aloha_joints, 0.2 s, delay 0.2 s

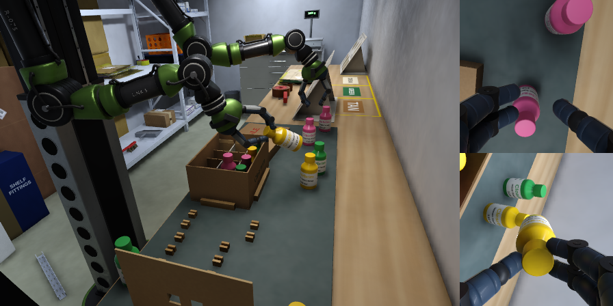R joints -19 -1 106 -2 -82 -21, 577 -27 208, 74 47 -48, 30 41 86, 19, tips 0 -19 145, 12 18 146, -12 17 146. L joints 19 23 74 18 -57 154, 667 391 163, 7 0 -100, 100 -4 7, 31, tips 0 24 145, 12 -23 147, -12 -24 147. Torso joints 812. Base. Camera 734 -699 496, -33 83 -45, 94 33 -7
[0.334, 0.408, 1.293, 0.306, -0.988, 2.696, 0.24, 0.000, 0.024, 0.145, 0.012, -0.023, 0.147, -0.012, -0.024, 0.147, -0.324, -0.025, 1.849, -0.029, -1.429, -0.359, 0.15, 0.000, -0.019, 0.145, 0.012, 0.018, 0.146, -0.012, 0.017, 0.146, 0.812, 0.000, 0.000, 0.000]

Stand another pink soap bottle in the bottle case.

[0.422, 0.629, 0.893, 0.261, -0.764, 2.767, 0.24, 0.000, 0.024, 0.145, 0.012, -0.023, 0.147, -0.012, -0.023, 0.147, -0.428, 0.016, 1.927, -0.251, -1.520, -1.054, 0.04, 0.000, -0.006, 0.140, 0.012, 0.005, 0.142, -0.012, 0.006, 0.142, 0.812, 0.000, 0.000, 0.000]
